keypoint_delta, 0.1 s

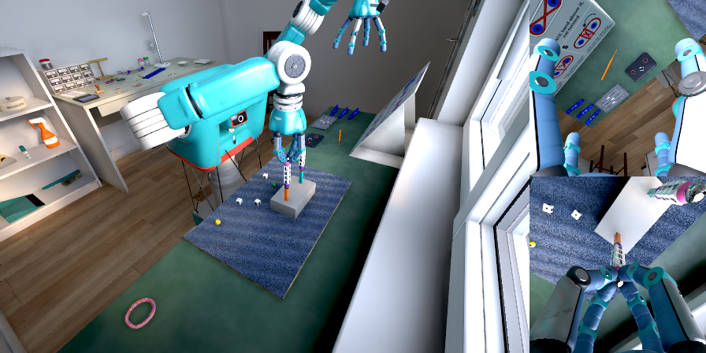R 40 323 508, 0 100 0, 76 0 -65, 8, tips 0 -9 123, 9 0 123, 0 12 123, -12 0 123. L 282 146 842, 0 100 0, -57 0 -82, 126, tips 0 73 123, 73 0 123, 0 -73 123, -73 0 123. Base. Camera 514, -3 60 80, 100 5 0

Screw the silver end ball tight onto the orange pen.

R500500500514500500486500499t500507496i488500493m500487493r512500494 L500500500
